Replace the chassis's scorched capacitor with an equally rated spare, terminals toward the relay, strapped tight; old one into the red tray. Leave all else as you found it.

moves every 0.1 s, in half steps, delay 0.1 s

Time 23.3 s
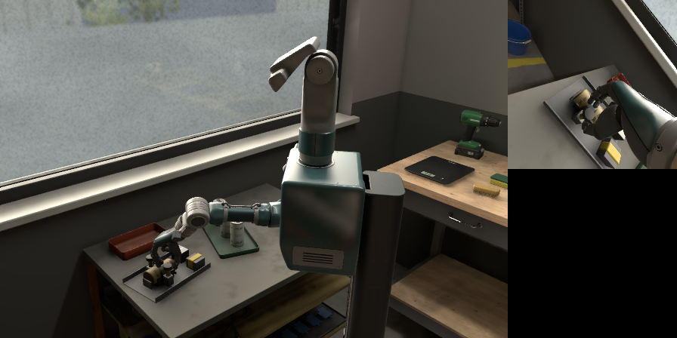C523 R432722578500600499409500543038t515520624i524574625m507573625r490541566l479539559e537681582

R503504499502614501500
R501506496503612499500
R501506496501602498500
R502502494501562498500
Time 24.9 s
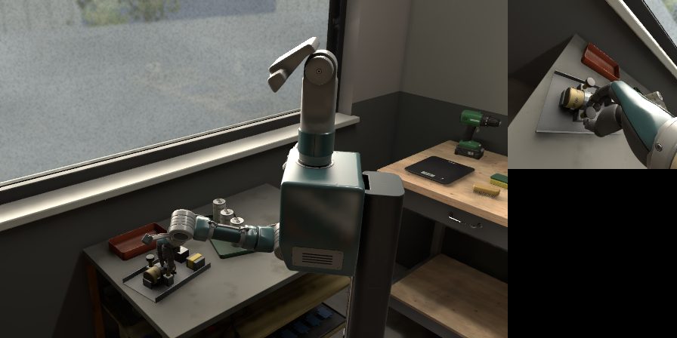C523 R433723578500600500440500580021t515529624i523565625m506565625r490541564l479539558e530690568

R501498496500386500500r500500497
R501500496498388499500m500493498r500500497l500500498
R501500496496398499500r500500497l500500498
R503498499498408499500l500500498
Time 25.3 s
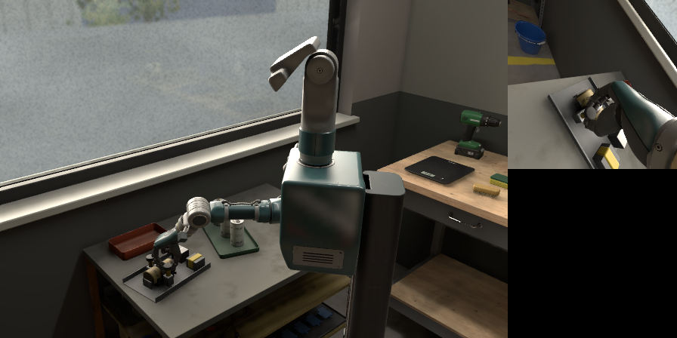C523 R433723578501600501400501508020t514529624i523564625m506565625r490540561l479539555e538674590

R503500499498412499500t501513496r500501497l500501498e464426556
R502500501498412499500e453442538
R502500501498410499500
R502498501498402499500r499501499l500501499
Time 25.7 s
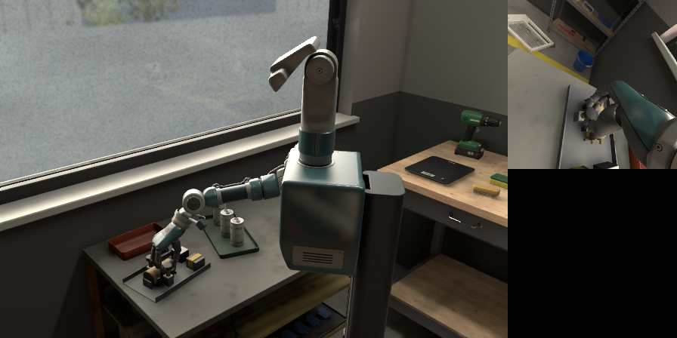C523 R433723578501600501417501444020t515529624i523564625m506565625r491541558l479540552e531658602

R501498498498392499500
R501500498499388497500
R501498498499388497500r500501499l500501499
R501498496499388497500
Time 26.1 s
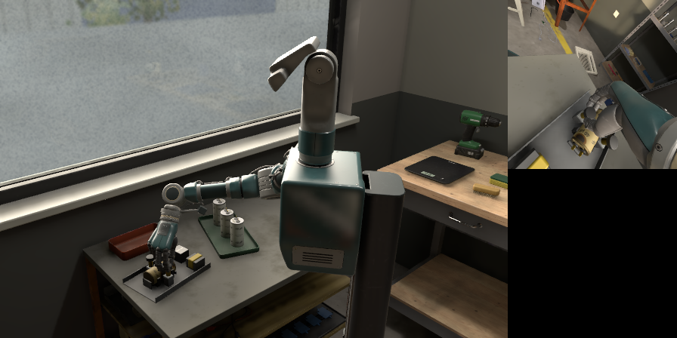C523 R432723578500600500480500402020t515530624i523564625m506565625r490542557l478541551e514660598

R501498496501398498500
R501498496501438498500
R501498496501478498500
hold
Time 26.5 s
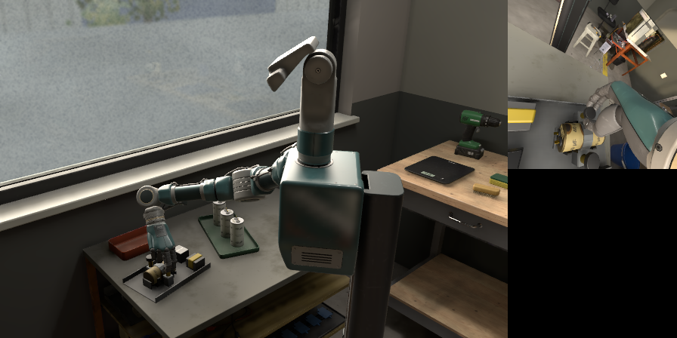C523 R432723578499600499546499411020t516529624i523564625m506565625r490542556l478542551e497658591

R503498497t498508498i500496500m500496499r500501500
Rt499506499i500498500m500497500
R501498496t500502500i500499500m500499500r499500500
R499500496502506501500t501500500i500501500m500500499r500499500
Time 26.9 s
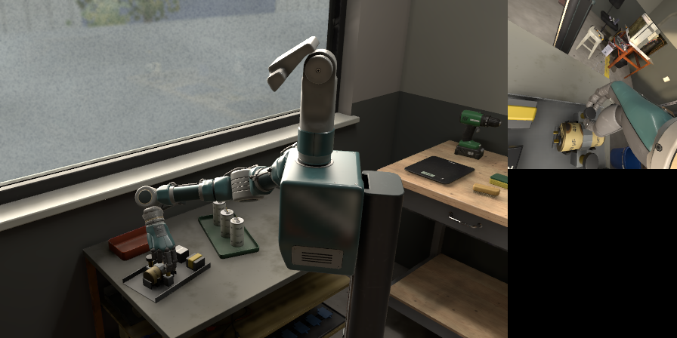C523 R432723578500600499547499412021t515529624i524564625m506565625r490543556l478542551e496658591

R499498496502514501500t501499499i500502499m500501499
R501496496500522500500t500499500i499502500m500502500
R501496496500532500500t500498500i499503500m500503500
R503496497500548500500t500495500i500505500m500505500r500499502l500499501
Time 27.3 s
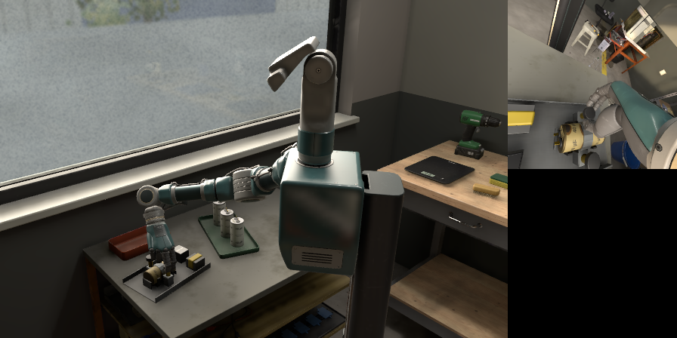C523 R432723578500600500538500408024t515527624i524566625m506566625r490542556l478542551e498659591

R503494497501576503500r500499504l500499503e568504532
R503496499501598503500t500497500l501498506
R504496499501608503500r500499506l500499504
R503498497499610502500m500501500r500499505
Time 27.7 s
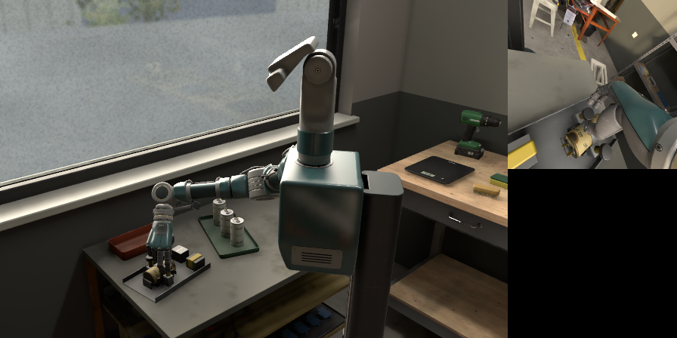C523 R432722578500600501486501401033t515522624i524571625m506571625r490541559l478540554e512660597

R501498496499604502500r500499504l500500502
R501498496501596503500e567494513
R500498494501592503500r500500502e561526488
R500498492501592503500l501500502e553564458
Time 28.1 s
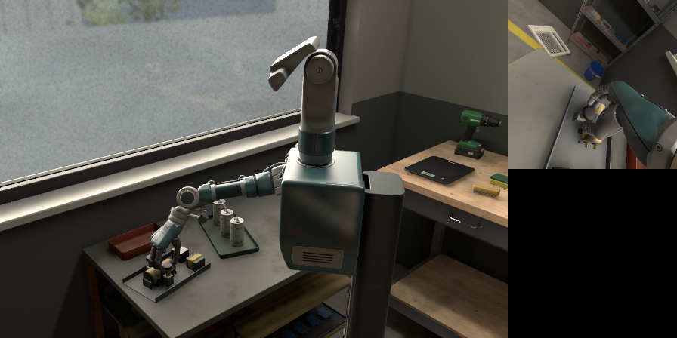C523 R432722578501600500421501439034t515522624i524571625m506572625r490540565l478540557e530658602

R502500494501594503500e539576443
R501500498501600503500
R500498500501606503500l500499501
R501500498502610501500
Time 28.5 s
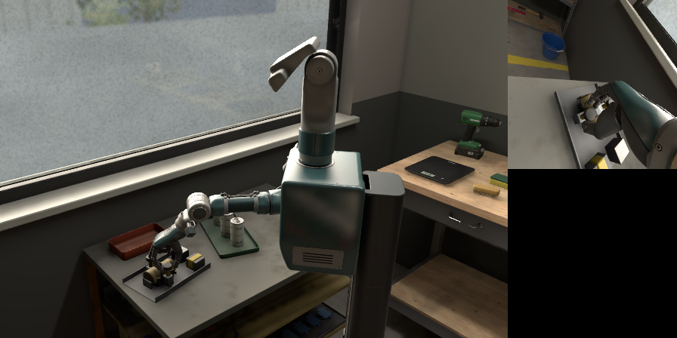C523 R432722578500600500400500505034t515522624i524571625m506572625r490540566l479540559e538673591

R501500498502612501500
R501502498502614501500
R501504498503614499500
R501504496501612498500
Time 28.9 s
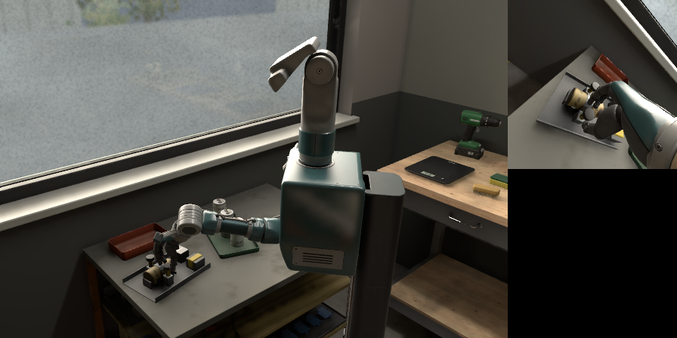C523 R432722578499600499436500577034t515522624i524571625m506572625r490540566l479539560e531689569

R502504494501598498500e415512423
R502502494501556498500
R502500494503518499500
hold
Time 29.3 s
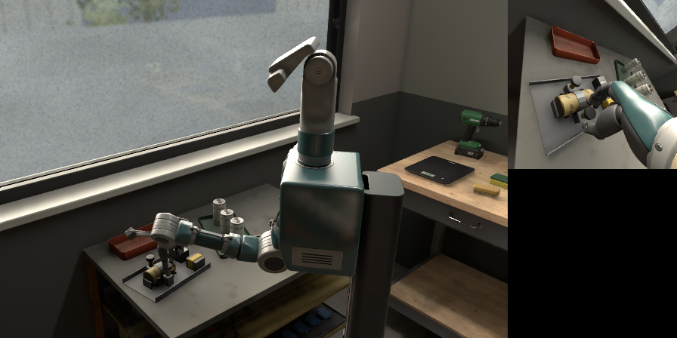C523 R432723578499600499497501600034t515522624i524571625m506572625r490540566l479539560e516693553

R503500497501500498500
R501500496499498497500t500503500i500497500m500497500
R501498496500490500500t500509500i500492500m500491500
R501498498500480500500t500511500i500490500m500489500
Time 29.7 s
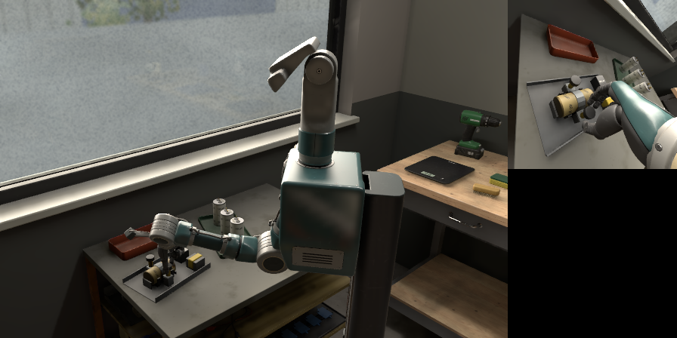C523 R432723578500600500498500600033t515523624i524571625m506571625r490540566l479539560e515693553

R503498499500464500500t500506500i500495500m500495500
R503498497500442500500t500501499i500501500m500501499r500500499l500500499
R501500496500416500500t500507497i499500499m500499498r500500497l501500498e568482572
R501500496499398497500t501511496i499497498m500496497l501501497
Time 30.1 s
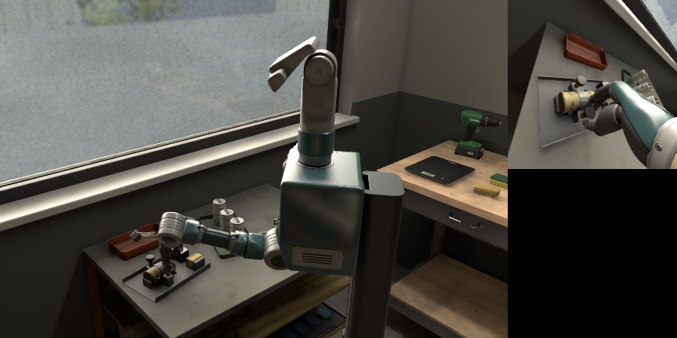C523 R432723578500600500471500596022t516529625i524565626m506566625r490540566l478539559e522693559

R503498499499390497500t500510497i499496498m500496498r500500497
R501498498498388499500t500511497i499493498m500493498r500500497l501500497
R501498498497388501500r500500497l500500498e540416613
R501498496497390501500i499494499r500500497l500500498
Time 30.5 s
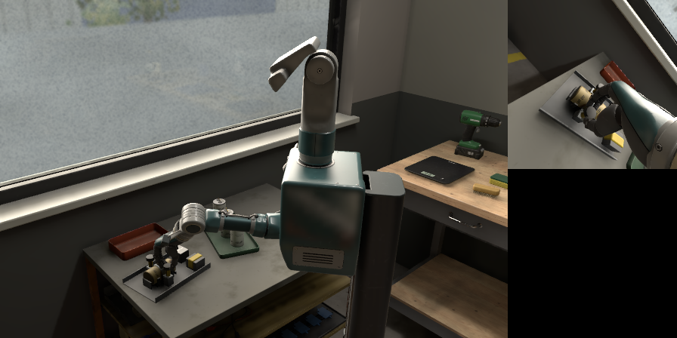C523 R433723578501600500411501546020t516530623i523565624m506566624r490540562l479539556e536683579

R501498496498400499500r500500497l500500498
R501498498498408499500
R501498498498412499500r500501498l500501498e462428553
R502500501498412499500e451446535
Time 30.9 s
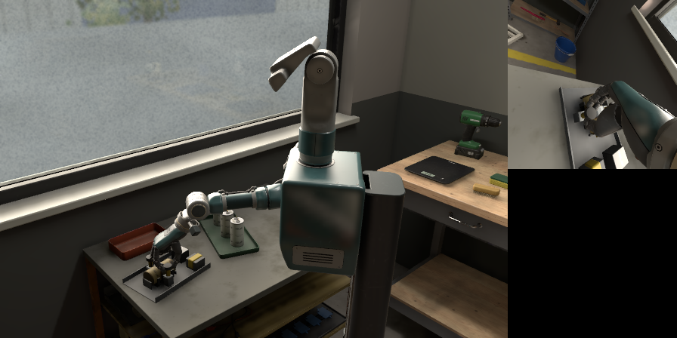C523 R433723578501600501404501472020t515530624i523564624m506565624r491540559l479539553e536665598

R502500501498410499500
R503498499498400499500i500496499m500496499r499501499l500501499
R501498498498392499500
R501500498498388499500
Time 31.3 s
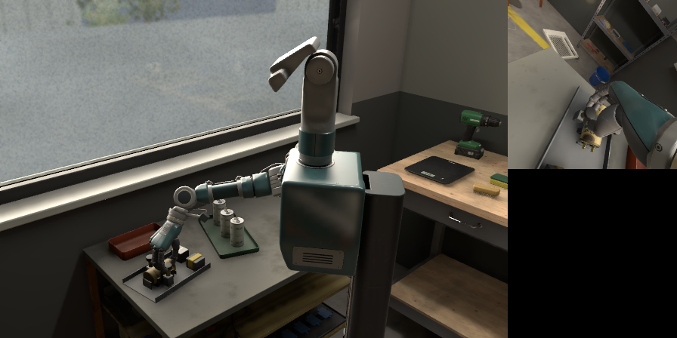C523 R432723578500600501444501417020t516530624i523564625m506565624r490541557l479541552e523659601

R501500496499388497500r500501499l500501499
R501498496499388497500
R501498496499400497500
R502498494501442498500
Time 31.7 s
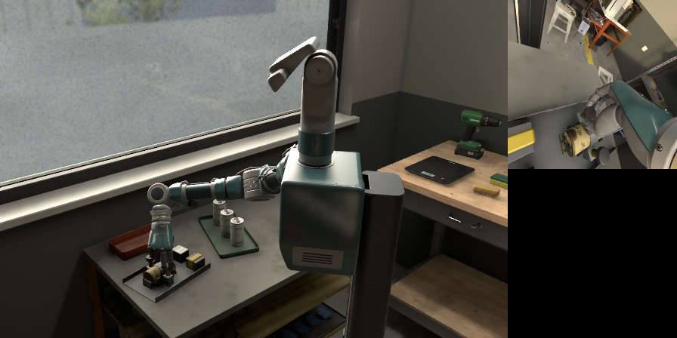C523 R432723579499600500523500403020t516530624i524565625m506565625r490542556l478542551e502659594

hold
R504498495503496499500
hold
hold
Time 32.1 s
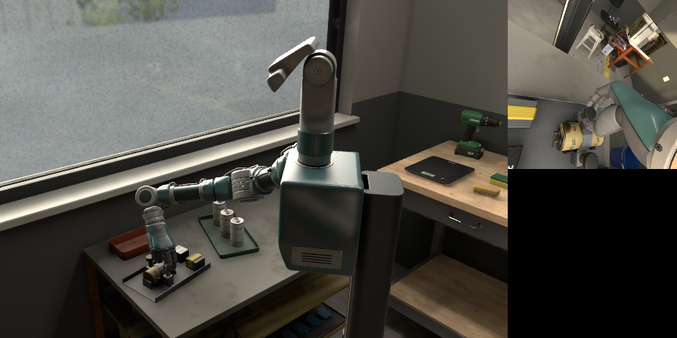C523 R432723579499600500547500412020t516530624i524565625m506565625r490542556l478542551e496658591

hold
R501498496500502500500t499510497r500501500
R499498496500506500500t499505499i500498500m500498500
R499498496500512500500t500499500i500501500m500501500r500499500
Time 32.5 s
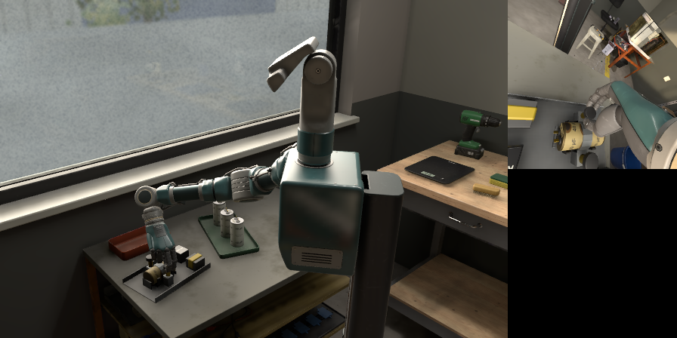C523 R432723578500600500546500411020t516530624i524565625m506565625r490542556l478542551e496658591

R499496496500520500500i500501500r500499500
R499494496500532500500t500499500i500502500m500502500
R501494496502546501500t500499500i500502500m500503500e538500520
R504496499501572503500t500497500i500504500m500504500
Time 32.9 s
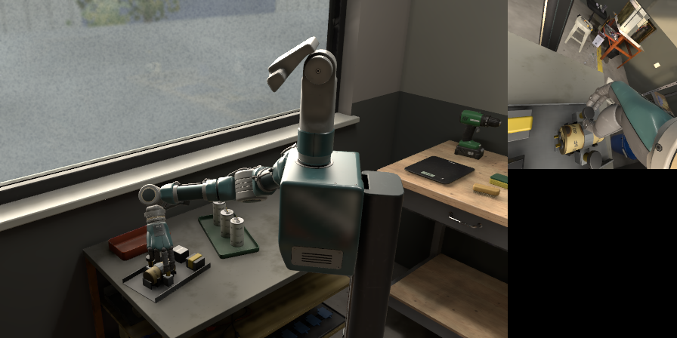C523 R431722578500600500528500404025t516527624i524567625m506567625r490542556l478542551e499659592

R504496499501598503500t500497500i500503500
R504498499499610502500
R503498497499610502500t500498500i500501500m500501500r500500503l500498503
R503498497501604503500t500498500i500501500r500499503l500499503
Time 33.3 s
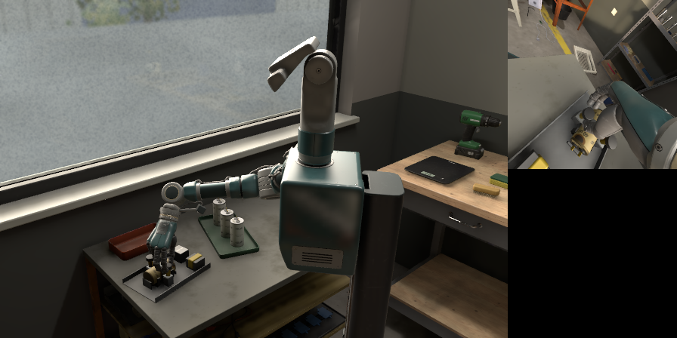C523 R432722578501600500458500409031t516524624i524570625m506570625r490542556l478542551e516660599

R501498496501596503500i500502500m500501500r500499507l501498506e570490516
R500498494501592503500l500500504e560522489
R500498494501592503500e553562458
R501500496501594503500r500500502l500500502e543576442
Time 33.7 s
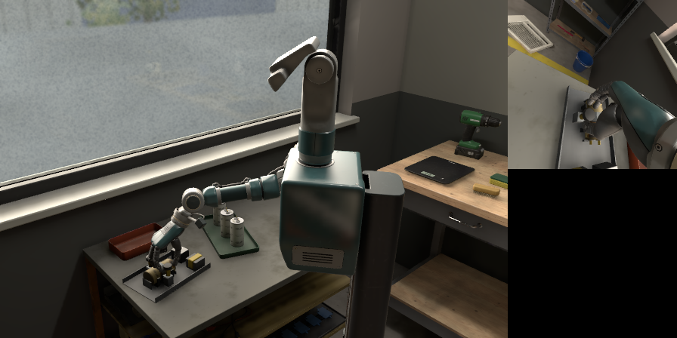C523 R432722578501600500409501459034t515523624i524572625m506571625r490540563l478540557e532660601

R503500499501600503500r500500502
R501498498501606503500
R500498500502610501500l501500501
R500500500502612501500r500500501
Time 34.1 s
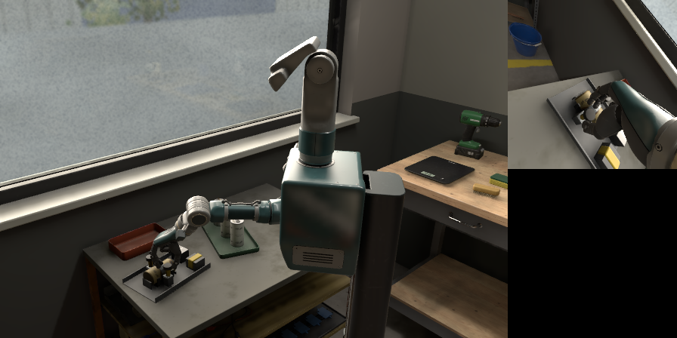C523 R432721578500600499406500533034t515522624i524572625m506571625r490540565l478540558e538677587

R501502498502614501500l500499501
R503504497503614499500l500499501
R503504497501612498500e410530405
R503504497501602498500
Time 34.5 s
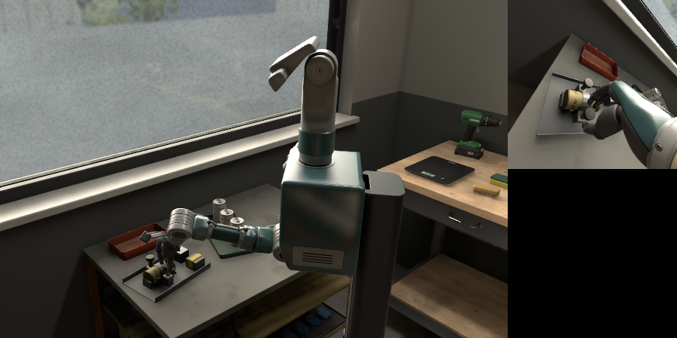C523 R432722578499600499461500592034t515522624i524572625m506572625r490540566l478539560e527691564

R501502496503562499500
hold
hold
R503500497501500498500
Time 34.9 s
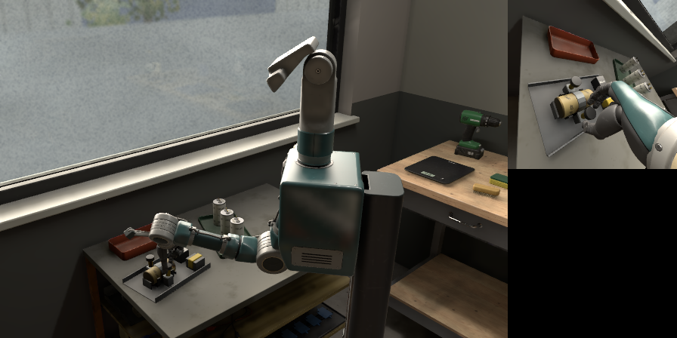C523 R432723578499600500498500600034t515522624i524572625m506572625r490540566l479539560e515693553

Rt500502500i500497500m500498500
R501498496501492498500t500508500i500492500m500492500
R503498497500480500500t499511500i500489500m500489500
R504498499498464499500t499510500i499490500m500490500
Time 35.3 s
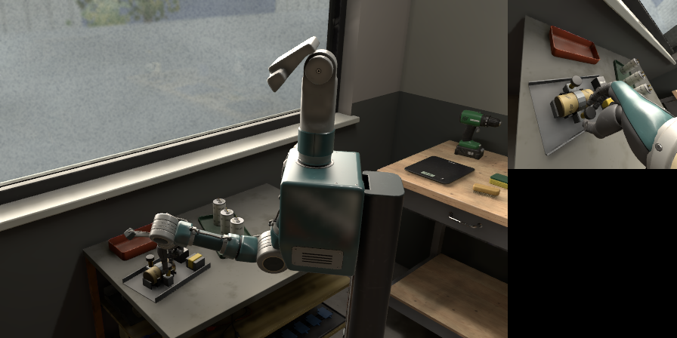C523 R432723578500600500494500600025t516527624i524567625m506567625r490540566l479539560e515693553

R503500497498446499500t500499500i499501500m500501500
R503500497501420498500t500505498i499500499m500499498r500500498l500500498e566484569
R503502497501398498500t501511496i499498498m500497497r500500497l501500497
R503500499498390499500i499496498
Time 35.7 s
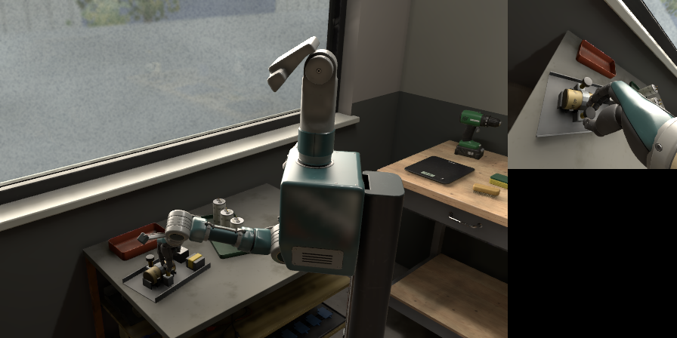C523 R432723578501600501448500585021t516529624i524565625m506566625r490540565l478539559e525692562

R501498498498388499500t500512496i499492498m500493498r500500497l501501497
R501498496498388499500r500500497
R501500496498390499500l500500498
R501500496498398499500i499494499r500500497l500500498
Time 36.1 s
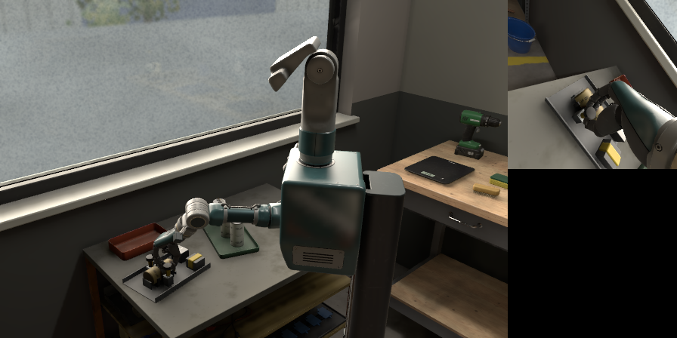C523 R433723578501600501402501519020t515530624i524564625m506565625r490540561l479540555e538679584

R503500499498406499500
R503500499498410499500t501513497r500501497l500501498e464422560
R502500501498412499500e453438542
R501500503498410499500
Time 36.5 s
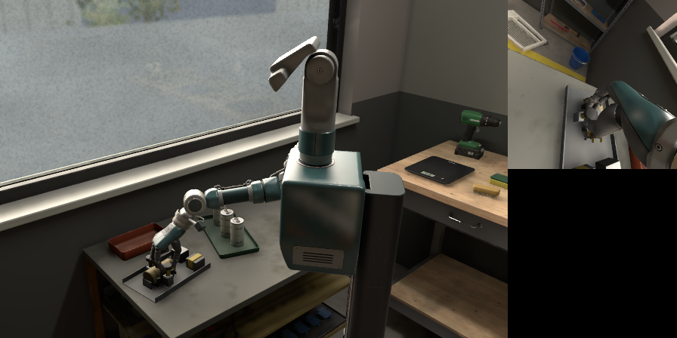C523 R432723578501600501413501451020t515529624i523563625m506564625r491541558l479540553e533662600

R502500501498402499500r499501498l500501498
R503500499499394497500
R501500498499388497500
R501500498499386497500r500502499
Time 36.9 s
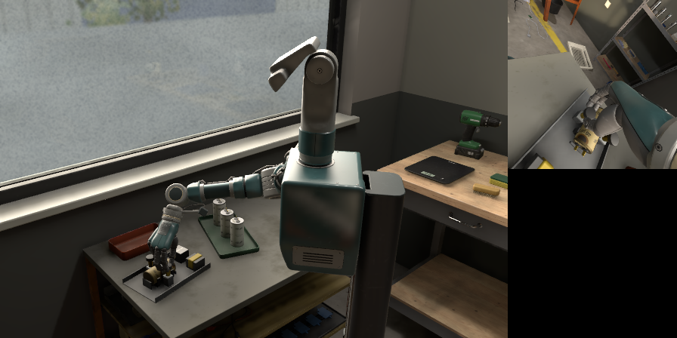C523 R432722578500600501470500405020t516530624i524564625m506565625r490542556l478541551e519660600

R501500496499388497500
R501500496501398498500
R501498496501438498500
hold
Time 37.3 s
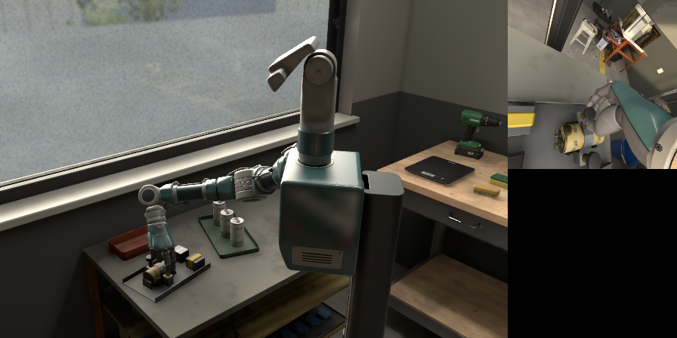C523 R432722578499600499544500410020t516529624i524564625m506564625r490543556l478541551e498659592

hold
Rt498513496
hold
R503500497
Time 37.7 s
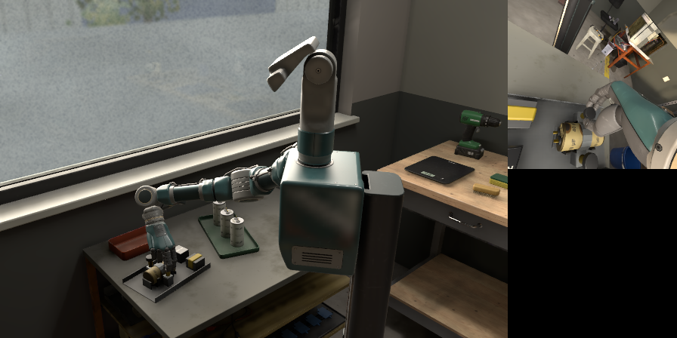C523 R432722578500600499547500412020t515529624i524564625m506565625r490543556l478541551e496658591

hold
hold
R502502494t500509498i500496499m500496499
R500502494500504500500t500503500i500499500m500499500
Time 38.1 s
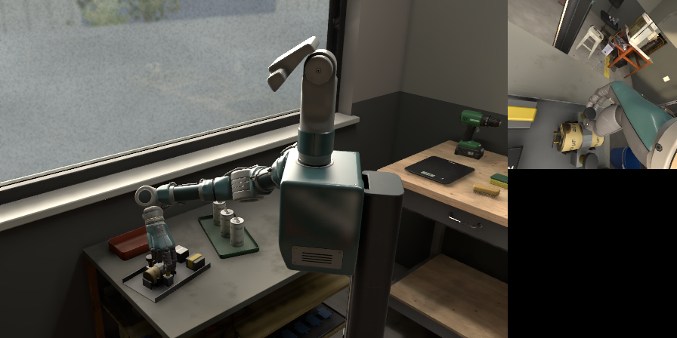C523 R432722578500600500547500412020t515529624i524564625m506565625r490543556l478541551e496658591

R500500494500512500500t500499500i500501500m500501500
R501498496500520500500t500499500i500502500m500502500
R501496496502532501500t500499500i500503500m500502500
R501496496502546501500t500499500i500503500m500503500
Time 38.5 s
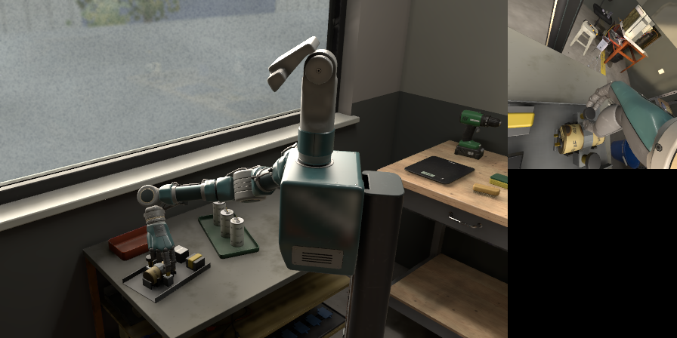C523 R432722578500600500536500407024t515527624i524565625m506566625r490543556l478541551e498659591

R503496499499574502500t500495499i500506500m500505500r500499502l500499501e564504531
R504496499499598502500t500495499r500498504l500499503
R506494500501608503500t500496500r500496505l501498506
R503496497501610503500t500499500r500498506
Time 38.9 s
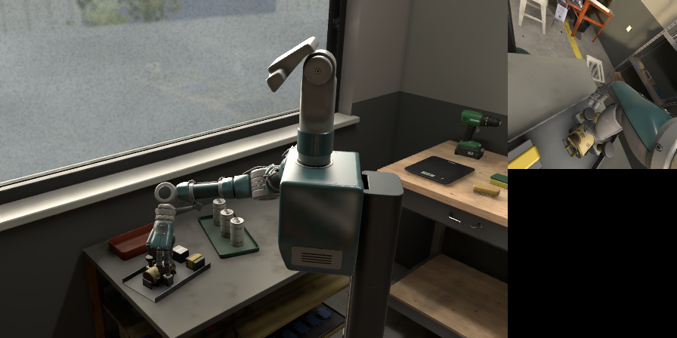C523 R432722578501600500478500403034t515522624i524571625m506571625r490542558l478540553e511660597

R501498496501604503500m500501500r500500504
R499498496499596502500t500501500r500501503l500500502e567494513
R500498494499592502500r500500502l500500502e561524488
R500498494501592503500r500500502e555562459
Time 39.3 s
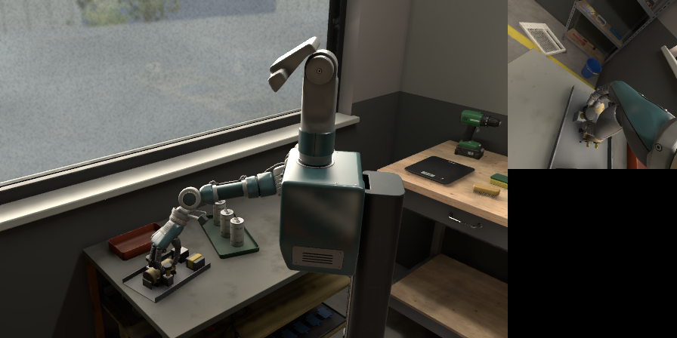C523 R432722578501600500417501444035t515522624i524572625m506572625r490541564l479539557e529658602

R502498494501594503500r500500502l500500502e543576442
R501498496501600503500
R500498500502606501500
R500500500502610501500
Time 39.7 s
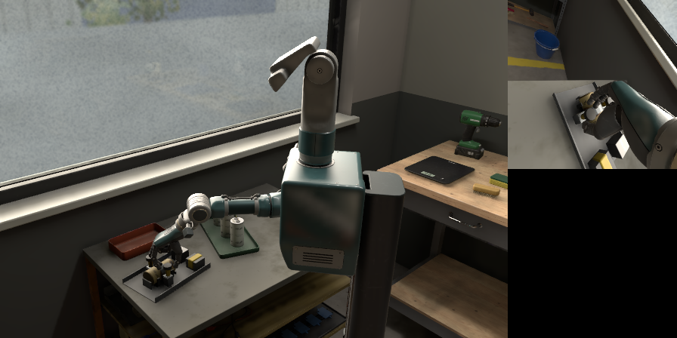C523 R432721578500600499401500513035t515522624i524572625m506572625r490540566l478539560e538673591

R501500498502612501500
R501502498502614501500
R501502498503614499500
R503504497503612499500
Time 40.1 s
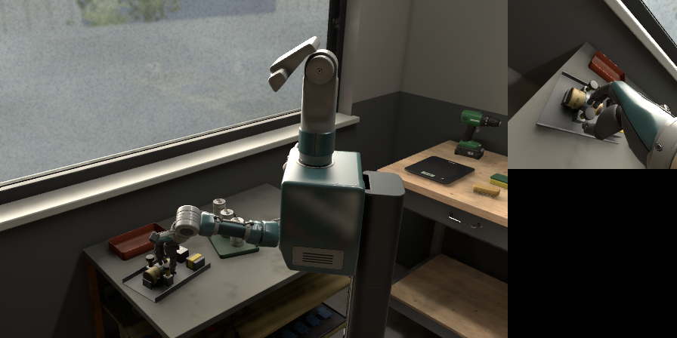C523 R432722578499600499443500582035t515522624i524572625m506572625r490540566l478539560e531689569

R502504494503602499500
R502504494501562498500
hold
hold
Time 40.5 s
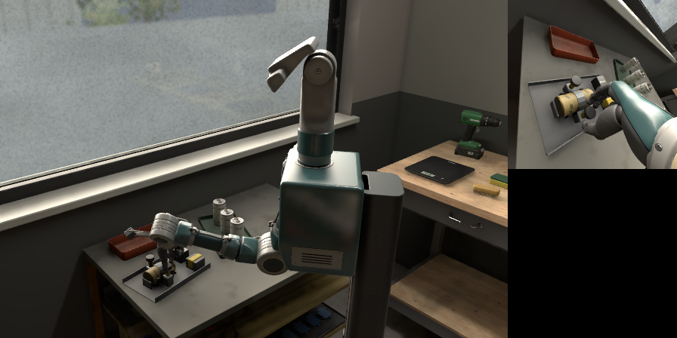C523 R432723578499600500498500600035t515522624i524572625m506572625r490540566l478539560e516693552

R503498497
Rt500503500i500496500m500497500
R499500496500492500500t500508500i500491500m500492500e504498514
R501500496500480500500t500511500i500488500m500489500
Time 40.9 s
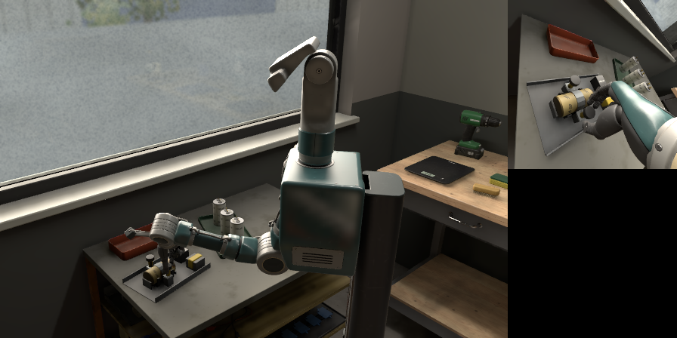C523 R432723578500600500497500600032t515523624i524569625m506570625r490540566l478539560e515693552

R503500499500464500500t500510500i500497500m500490500
R501500496501446498500t500500499i499499499m500501499l501500499
R501500496501420498500t501505498i498497498m500499498r500500498l501500498
R501502496498398499500t501510496i498493498m500496497r500500497l501500497e579470590
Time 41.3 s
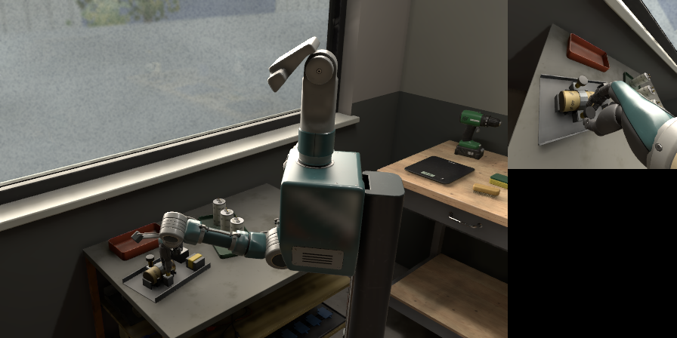C523 R432723578501600500465500594022t515529624i524566626m506566626r490540566l479539559e521693558

R503500497498390499500
R503498497498388499500t501511497i499492498m500493498r500500497l500500497
R501500496498388499500t500511497r500500497
R502500494498390499500l500500498
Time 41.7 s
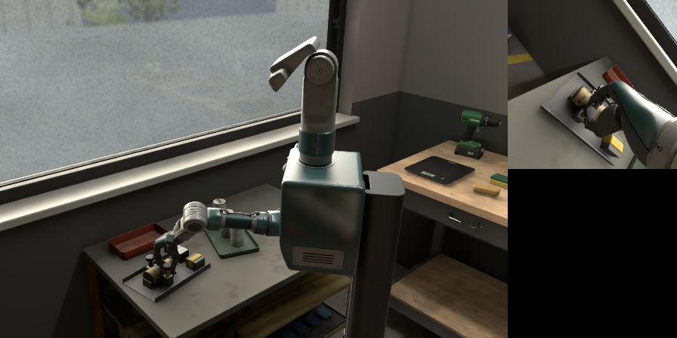C523 R433723578501600500408501539020t515530623i523565625m506565625r490540562l479539556e536684579

R504500495498398499500r500500497l501501498
R503500497498406499500
R503500499498412499500r500501497l500501498e463424558
R502500501498414499500e451438541
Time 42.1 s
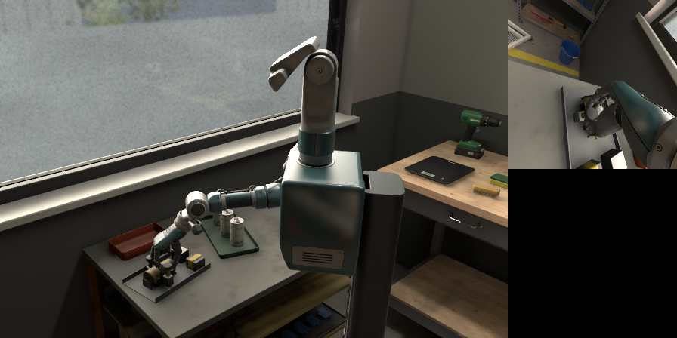C523 R433723578501600501406501465020t514529624i523564625m506565625r490540559l479540553e536666597

R501500503498410499500
R502498501498400499500i500494499m499495499r499501498l500501499
R503498499499392497500
R501498498499388497500
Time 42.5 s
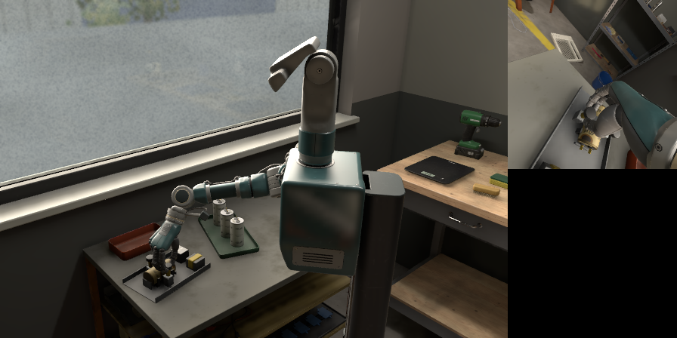C523 R432723578500600501451500413020t515529624i524564625m506565625r490542557l479541552e524659601

R501496498499388497500
R503494499499388497500
R503494497501398498500
R501492496501438498500
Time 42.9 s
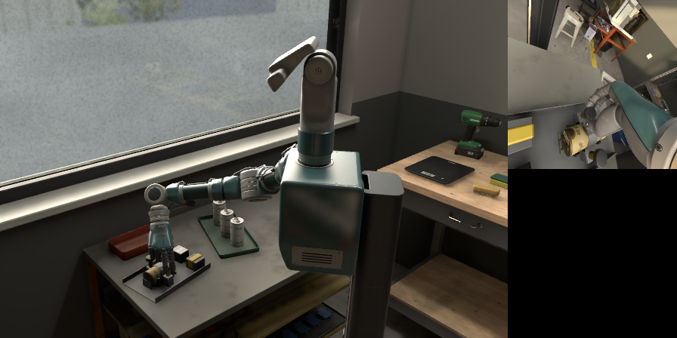C523 R432723578499600499531499405020t515529624i524564626m506565625r490542556l478542551e503659594

Rt500513497i499492498m500493498r500501499l500500499
R503494497
hold
Rt500510497i499495498m500495498
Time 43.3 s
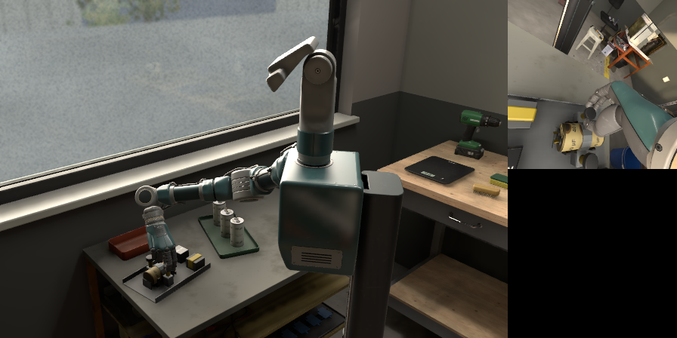C523 R432722578500600499547499412020t514529624i524563626m506564626r490542556l478542551e496658591

R499498496t500503499i500499499m500499499
R499500496502504501500t501500500i500501500m500501500
R499498496502514501500t500499500i500502500m500502500
R501496496500524500500t500498500i500502500m500502500
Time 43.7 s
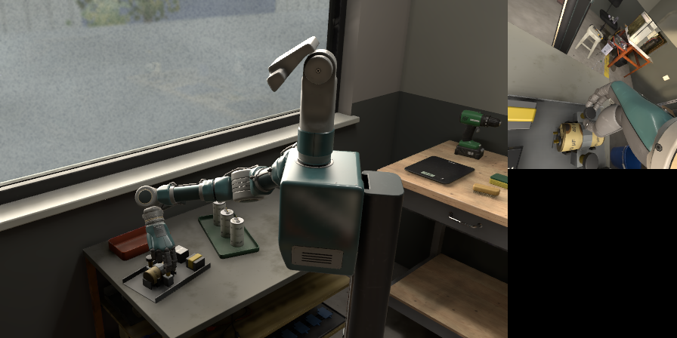C523 R432722578500600500545500411022t515528624i525564626m506566625r490543555l478542551e496658591

R501496496500534500500t500498500i500503500m500503500
R503496497500548500500t500494500i500507500m500506500r500499502l500500501
R504496499501574503500i499506500r500498506l501498505e568504532
R504496499501598503500t500497500r500499505l500499504
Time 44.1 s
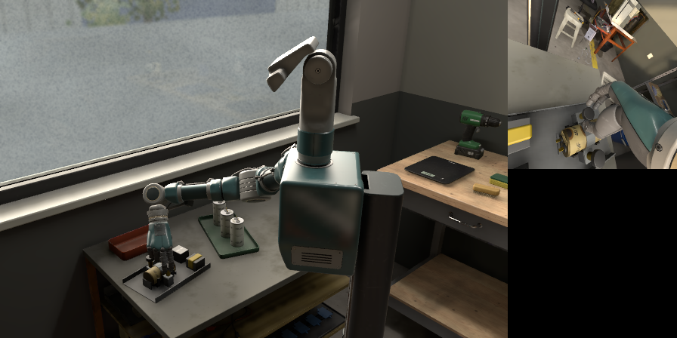C523 R432722577500600500515500401032t515523624i525570626m506570625r490542557l478541551e502660593

R504496499501610503500m501501500l501498504
R503498497499610502500r500499505l501499504
R501498496499602502500r500499505l501499504
R502500494501596503500l500500503e568494511
